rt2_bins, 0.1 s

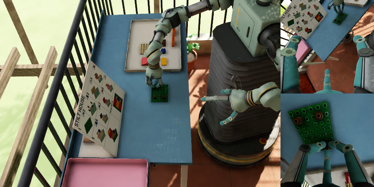R 560 -44 30, 0 0 -100, 51 -86 0, 10, tips 0 -12 146, 10 6 146, -12 7 145. L 386 367 278, 57 -51 -64, -68 -73 -2, 142, tips 0 82 147, 71 -41 147, -71 -41 147. Base. Camera 805 1111 1332, -9 -65 -76, -97 23 -9

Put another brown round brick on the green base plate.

0 128 128 126 128 128 128 255 128 128 128 128 128 128 128 128 128 128 128 128 128 128 128 0 128 128 128 128 128 128 128 128 128 128 128 128
